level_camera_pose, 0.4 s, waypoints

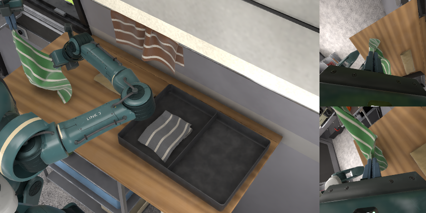R -350 1088 1074, -53 78 34, 76 26 60, 2. L -522 1028 1209, 0 100 1, 98 -1 21, 3. Base. Camera 1290, 0 78 63, 100 0 0
R412772518447578534576526560002 L369757552500600501598499521003 B500500500

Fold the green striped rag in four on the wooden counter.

R421762512449577539572514568000 L373752547500600500589500545001
